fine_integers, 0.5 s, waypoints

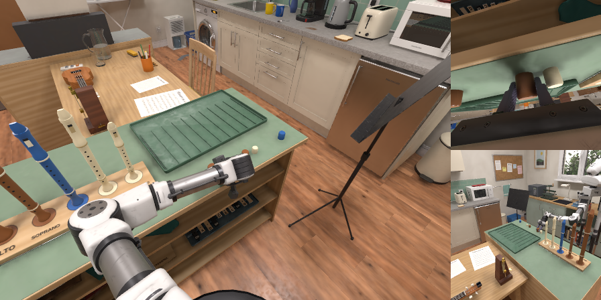R 795 75 23, 55 43 -71, -62 79 0, 36. Base. Camera 252 4 644, 72 3 -69, 5 -100 0
79549,7541,2259,-7768,22596,3234,3585,0,0,0

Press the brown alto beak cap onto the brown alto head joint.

79146,8320,7853,-7864,22650,3301,0,-4,0,0
